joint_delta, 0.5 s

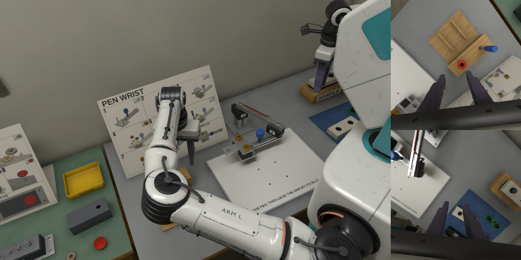R joints 141 68 -121 114 -67 98 33, 369 -333 217, 0 0 -100, 18 -98 0, 36. L joints 106 30 -104 79 104 -87 -6, 539 175 132, 1 0 -100, 80 60 1, 52. Torso joints 306. Base. Camera 32 523 888, 54 -44 -71, -69 -72 -8

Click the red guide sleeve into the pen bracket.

R500500500500500500500500 L478526489493485520573500 B500500500
